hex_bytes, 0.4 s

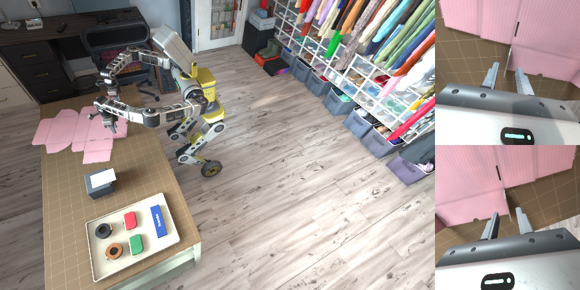R -604 1012 1106, 0 100 -1, -18 1 98, 36. L -558 1011 859, 0 100 0, -19 0 98, 36. Base. Camera 1104, 5 80 60, 100 -6 0

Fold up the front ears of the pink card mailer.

7FD7E594A7F07FF7F0BBB7F882D94A800801809BA2800800800
